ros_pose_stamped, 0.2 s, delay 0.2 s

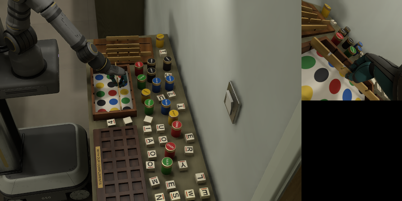R 423 -163 59, 1 0 -100, 100 -6 1, 0, tips 13 33 104, 18 45 105, 3 46 105. Base. Camera 338 -1231 1139, 14 66 -74, 98 -18 3
pose: {position: {x: 0.4232, y: -0.1635, z: 0.0585}, orientation: {x: 0.729, y: 0.684, z: 0.005, w: 0.004}}
gripper: {position: 0.0003}
thumb: {thumb_x: 0.0125, thumb_y: 0.0325, thumb_z: 0.1044}
index: {index_x: 0.0175, index_y: 0.0448, index_z: 0.1054}
middle: {middle_x: 0.0032, middle_y: 0.0461, middle_z: 0.1048}
base: {forward: 0.0000, left: 0.0000, turn_left: 0.000}

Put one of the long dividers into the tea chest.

pose: {position: {x: 0.4226, y: -0.1634, z: 0.0531}, orientation: {x: 0.729, y: 0.684, z: 0.002, w: 0.007}}
gripper: {position: 0.0000}
thumb: {thumb_x: 0.0136, thumb_y: 0.0396, thumb_z: 0.1019}
index: {index_x: 0.0171, index_y: 0.0394, index_z: 0.1033}
middle: {middle_x: 0.0033, middle_y: 0.0444, middle_z: 0.1040}
base: {forward: 0.0002, left: 0.0002, turn_left: 0.000}
